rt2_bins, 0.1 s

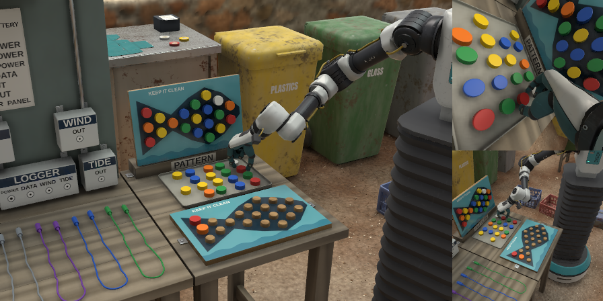R 294 -573 24, -13 -5 -99, 36 -93 0, 19, tips 15 23 124, 15 70 125, 6 43 74, -10 40 66, -22 39 60. Base. Camera 1484 490 850, -65 -62 -44, -69 72 1

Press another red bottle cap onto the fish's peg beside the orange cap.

0 128 128 127 128 128 128 220 128 129 128 128 126 128 128 128 128 128 128 128 128 128 128 128 128 128
